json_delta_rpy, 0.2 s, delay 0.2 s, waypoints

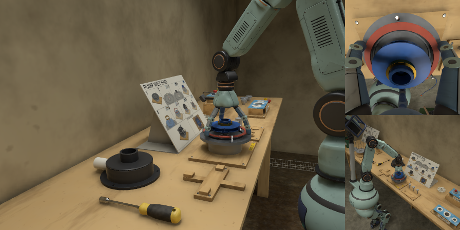R 312 -133 90, 0 0 -100, -56 -83 0, 142, tips 0 -88 143, 74 43 144, -74 42 144. Base. Camera 86 792 372, 42 -88 -23, -91 -42 -4

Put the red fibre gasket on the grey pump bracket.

{"arm": {"position": {"x": -0.1, "y": 0.1, "z": -10.5}, "rotation": {"roll": 0.3, "pitch": -0.1, "yaw": -0.5}, "thumb": {"thumb_x": 0.0, "thumb_y": 6.5, "thumb_z": 2.8}, "index": {"index_x": -7.9, "index_y": -3.9, "index_z": 3.5}, "middle": {"middle_x": 8.6, "middle_y": -3.8, "middle_z": 3.9}}, "base": {"forward": 0.0, "left": 0.1, "turn_left": 0.0}}
